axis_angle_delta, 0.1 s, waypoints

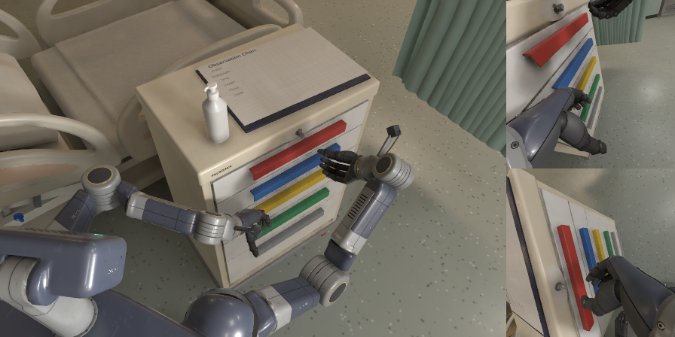R 609 -365 380, 38 91 -19, 39 -34 -86, 29, tips 15 25 124, 21 69 125, 4 69 125, -13 69 122, -28 71 109. L 414 -222 208, -7 -36 -93, -99 16 2, 84, tips 14 3 125, 21 -96 125, 4 -97 125, -12 -97 122, -28 -97 106. Camera -81 -311 1165, 61 13 -78, 19 -98 -2

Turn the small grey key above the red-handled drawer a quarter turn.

done
